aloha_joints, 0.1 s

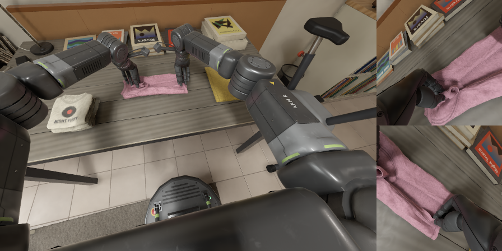R joints 91 8 -83 39 75 -80 31, 652 -96 766, -48 0 -88, 88 0 -48, 0, tips 14 42 125, 22 51 126, 3 50 125, -13 47 122, -28 49 110. L joints 96 19 -97 58 75 -64 44, 676 123 773, -24 0 -97, -97 0 24, 0, tips 15 -39 125, 22 -52 126, 4 -50 126, -13 -47 122, -28 -49 109. Torso joints 181. Base. Head -12 52. Camera 148 -15 1249, 45 -13 -88, -20 -98 4
[1.674, 0.328, -1.690, 1.007, 1.314, -1.115, 0.770, 0.00, 0.015, -0.039, 0.125, 0.022, -0.052, 0.126, 0.004, -0.050, 0.126, -0.013, -0.047, 0.122, -0.028, -0.049, 0.109, 1.584, 0.136, -1.444, 0.677, 1.315, -1.392, 0.540, 0.00, 0.014, 0.042, 0.125, 0.022, 0.051, 0.126, 0.003, 0.050, 0.125, -0.013, 0.047, 0.122, -0.028, 0.049, 0.110, 0.181, 0.000, 0.000, 0.000, -0.208, 0.914]

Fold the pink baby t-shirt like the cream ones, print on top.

[1.673, 0.325, -1.691, 1.002, 1.305, -1.105, 0.771, 0.04, 0.016, -0.032, 0.123, 0.021, -0.063, 0.126, 0.004, -0.063, 0.125, -0.013, -0.065, 0.123, -0.030, -0.067, 0.110, 1.592, 0.208, -1.495, 0.836, 1.291, -1.322, 0.644, 0.04, 0.015, 0.033, 0.123, 0.022, 0.064, 0.126, 0.004, 0.064, 0.125, -0.014, 0.067, 0.123, -0.029, 0.069, 0.110, 0.181, 0.000, 0.000, 0.000, -0.208, 0.914]
